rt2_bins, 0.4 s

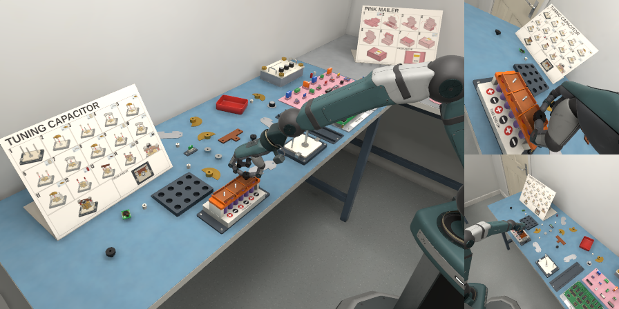R 542 -360 86, 0 0 -100, 78 -62 0, 10, tips 16 28 108, 19 61 109, 6 45 62. Base. Camera 858 413 797, -26 -75 -60, -95 31 3

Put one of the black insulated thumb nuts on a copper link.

0 128 128 128 128 128 128 210 129 118 133 126 143 134 128 128 128 128 128 128
